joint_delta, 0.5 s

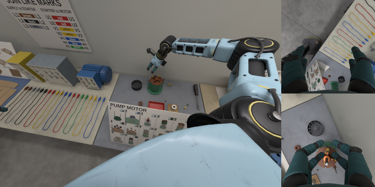R joints 92 66 -106 94 -91 55 -93, 549 -329 199, 31 15 -94, 52 -85 3, 19, tips 18 -18 131, 19 18 131, -19 18 131, -19 -18 131. L joints 136 83 -123 113 -80 100 29, 398 383 354, 0 0 -100, 100 0 0, 112, tips 19 66 131, 19 -66 131, -19 -66 131, -19 66 131. Torso joints 848. Base. Head -26 57. Camera 116 -30 684, 49 -24 -84, -43 -90 0

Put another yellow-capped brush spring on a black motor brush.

R520499504553475535566506t500497500i500503500m500503500r500497500 L500501500500499500500500 B500500500 E501500
